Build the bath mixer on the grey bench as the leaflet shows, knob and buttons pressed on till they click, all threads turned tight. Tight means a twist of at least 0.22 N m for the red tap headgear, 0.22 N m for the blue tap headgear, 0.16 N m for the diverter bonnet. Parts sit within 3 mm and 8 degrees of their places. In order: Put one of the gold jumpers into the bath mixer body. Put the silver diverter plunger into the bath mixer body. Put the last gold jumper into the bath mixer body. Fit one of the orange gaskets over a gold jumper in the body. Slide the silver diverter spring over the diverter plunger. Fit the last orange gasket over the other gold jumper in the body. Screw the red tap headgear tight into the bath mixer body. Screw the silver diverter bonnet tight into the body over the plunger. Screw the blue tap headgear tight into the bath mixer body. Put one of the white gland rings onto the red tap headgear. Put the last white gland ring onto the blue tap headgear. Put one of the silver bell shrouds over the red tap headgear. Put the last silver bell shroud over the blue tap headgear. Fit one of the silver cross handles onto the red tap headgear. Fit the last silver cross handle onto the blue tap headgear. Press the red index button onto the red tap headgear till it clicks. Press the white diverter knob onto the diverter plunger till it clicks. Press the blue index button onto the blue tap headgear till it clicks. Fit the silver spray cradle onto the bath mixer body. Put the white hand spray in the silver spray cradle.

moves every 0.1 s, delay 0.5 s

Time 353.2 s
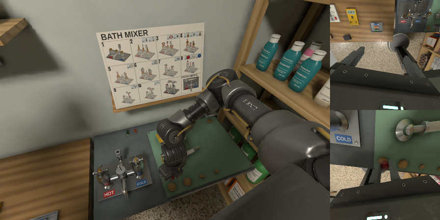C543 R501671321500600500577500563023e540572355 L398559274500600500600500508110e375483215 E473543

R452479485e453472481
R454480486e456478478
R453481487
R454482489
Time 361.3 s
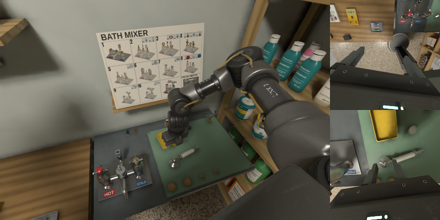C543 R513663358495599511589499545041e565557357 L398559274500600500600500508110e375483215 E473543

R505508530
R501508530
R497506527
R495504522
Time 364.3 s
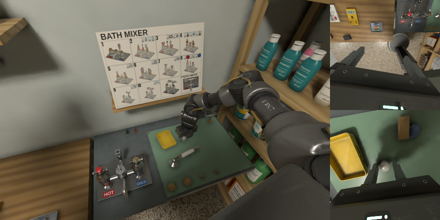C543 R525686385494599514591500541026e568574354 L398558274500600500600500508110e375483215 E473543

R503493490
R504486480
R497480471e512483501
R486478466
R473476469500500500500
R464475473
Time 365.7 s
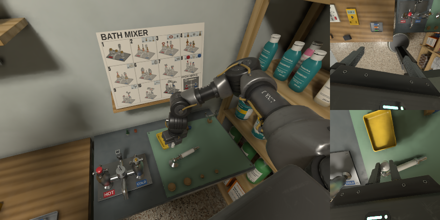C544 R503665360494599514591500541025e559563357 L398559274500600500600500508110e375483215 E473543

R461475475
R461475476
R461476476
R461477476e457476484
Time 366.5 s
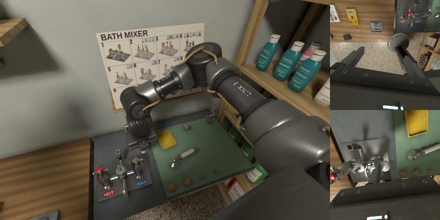C543 R468643337494599514591500541025e523550353 L398559274500600500600500508110e375483215 E473543

R485529491e482523490
R495523497
R500513500
hold
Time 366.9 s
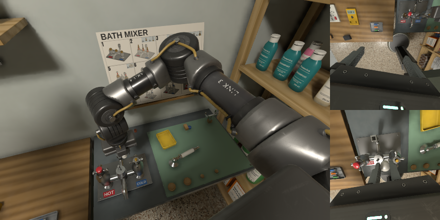C543 R452641328495599514591499541025e505544344 L398558274500600500600500508110e375483215 E473543

hold
hold
hold
hold
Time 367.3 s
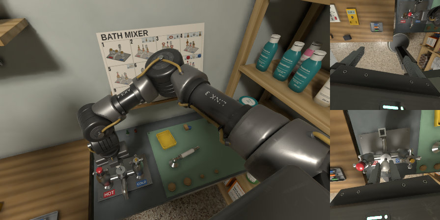C544 R449650326494599513591500541025e500552341 L398559274500600500600500508110e375483215 E473543

hold
hold
hold
hold
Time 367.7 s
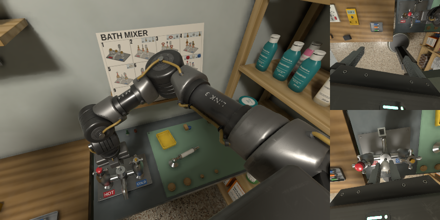C543 R449650326494599514591500541025e500552341 L398559274500600500600500508110e375483215 E473543

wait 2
R500501501
R500503501
R500504501
R500504500
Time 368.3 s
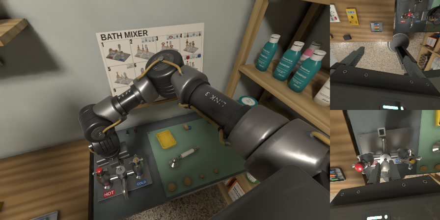C543 R449650326494599514591500541025e500552341 L398559274500600500600500508110e375483215 E473543

R500505500
R500505500
R500505500
R500505500
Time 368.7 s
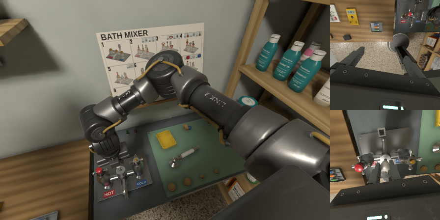C543 R449651326494599514591500541025e500553341 L398559274500600500600500508110e375483215 E473543

R500505500
R500504499
R501504499
hold
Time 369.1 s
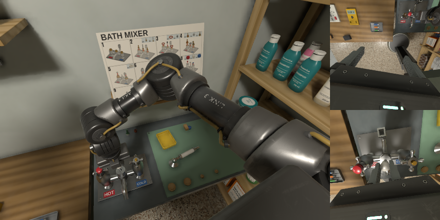C543 R449653326494599514591500541025e500555341 L398559274500600500600500508110e375483215 E473543

R500500501
hold
R500501500500500500500
hold
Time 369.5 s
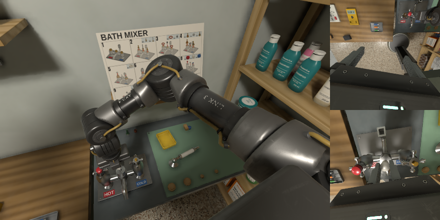C543 R449654326494599514591500541025e500556341 L398559274500600500600500508110e375483215 E473543

hold
R500500500
R500501500
R500504500
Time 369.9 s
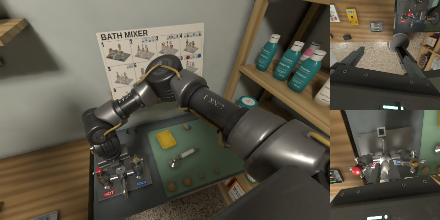C543 R449654326494599514591500541025e500555341 L398559274500600500600500508110e375483215 E473543

R501507500
R501510500
R501513500
hold
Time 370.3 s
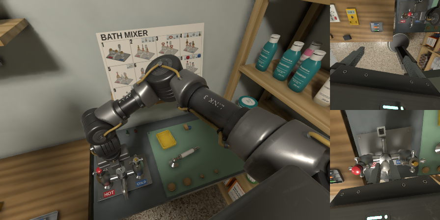C543 R449654326494599514591500541025e500556341 L398559274500600500600500508110e375483215 E473543

hold
hold
R500509501
R500505501
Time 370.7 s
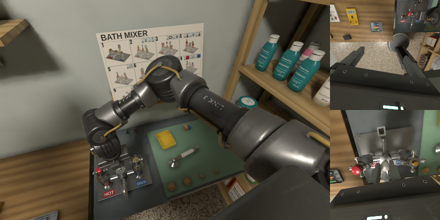C543 R448655327493599515591500541025e499556342 L398559274500600500600500508110e374483216 E473543

R501502501
R501499501
hold
R500499500
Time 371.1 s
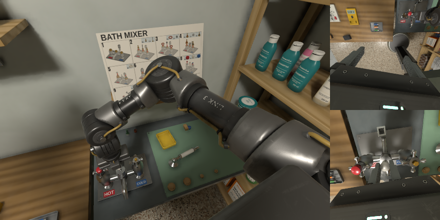C543 R448654327494599514591500541025e499556341 L398559274500600500600500508110e375483216 E473543

hold
hold
R500499500500500500516
hold
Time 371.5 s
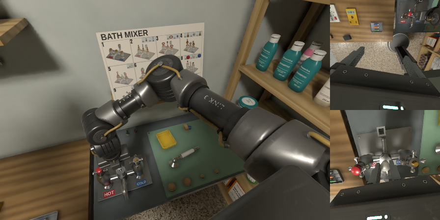C544 R449654326494599514591500541025e500556341 L398559274500600500600500508110e375483215 E473543

hold
hold
R501498500
R502486500
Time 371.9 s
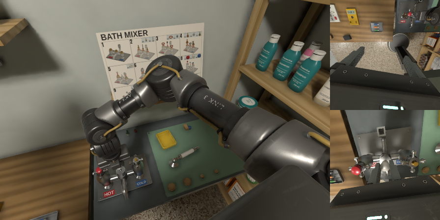C543 R449654326494599514591500541025e500556341 L398559274500600500600500508110e375483215 E473543

R504474503
R516469511501500500500
R529472518502500501497
R539488526503501502500
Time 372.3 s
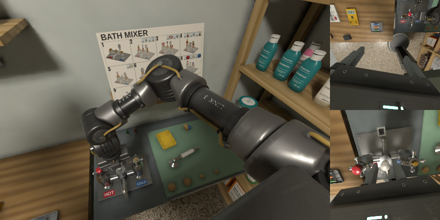C543 R449653326494599514591500541041e500555341 L398559274500600500600500508110e375483215 E473543

R544504530504502502500e542499520
R546515531504502501500e543505518
R546517531504502501500e545508516
R544517529504502502500e548511514
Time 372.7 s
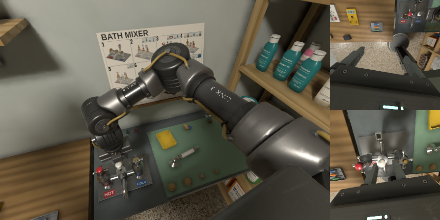C543 R456642331493599516591500541041e508547346 L398559274500600500600500508110e375483215 E473543

R545516529504502502500e549510512
R545516529504501501500
R545516530504501501500
R545516530504502501500
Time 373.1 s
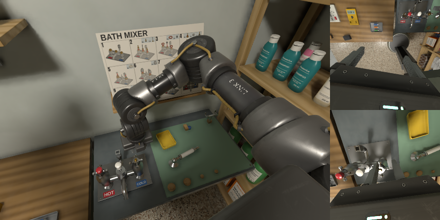C544 R474646343491597521592500539038e526548353 L398559274500600500600500508110e375483215 E473543

R545516530503502502500
R545517530504502502500e552510496
R545516530504502501500e548508494
R544515529504501501500
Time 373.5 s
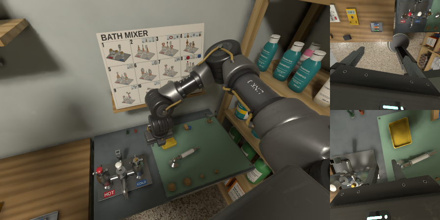C543 R496654358489595528593500536038e548553358 L398559274500600500600500508110e375483215 E473543

R544515530504501502500e551518485
R542516531505502502500
R540515533506503502500
R530513532505502502500
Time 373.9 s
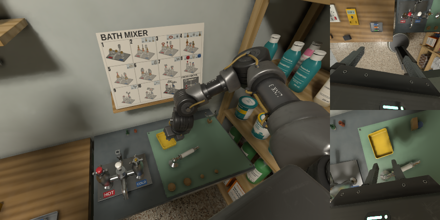C544 R513660370488594533594500534038e570557356 L398559274500600500600500508110e375483215 E473543

R520511529
R513509528
R508507529
R503507530
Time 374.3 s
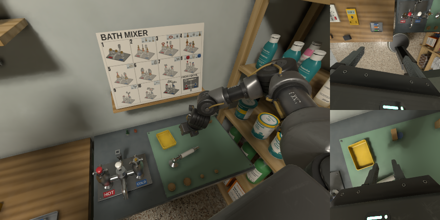C543 R531667383487591539595500531038e588563351 L398559274500600500600500508110e375483215 E473543

R500507530
R497505527
R495503522
R496502512
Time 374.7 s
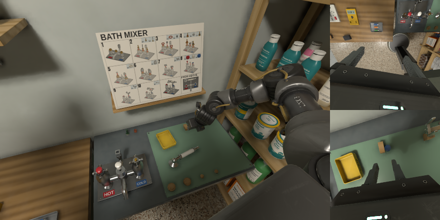C543 R538671396487590541595500531038e591566349 L398559274500600500600500508110e375483215 E473543

hold
hold
hold
hold
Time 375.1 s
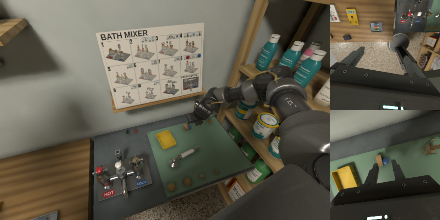C544 R537674408486590541595500531038e584569351 L398559274500600500600500508110e375483215 E473543

hold
hold
R500499500500500500463
R500499500
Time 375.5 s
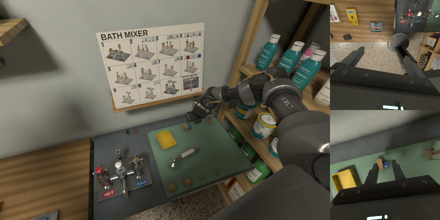C543 R536674409487590541595500531038e583569352 L398559274500600500600500508110e375483215 E473543

hold
hold
hold
hold
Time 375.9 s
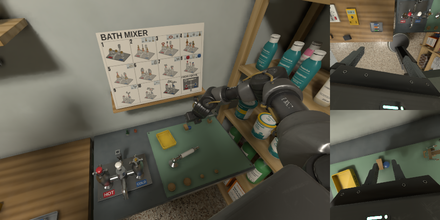C543 R537674409487590541595500531038e583569352 L398559274500600500600500508110e375483215 E473543

R500502501
R498509509e487504503
R496516517e478511504
R496519517
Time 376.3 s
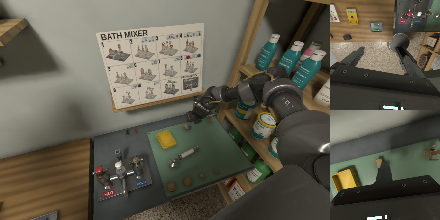C543 R536674409486590541595500531000e583569352 L398559274500600500600500508110e375483215 E473543

R498519511
R499518505
R500516500
R502512497
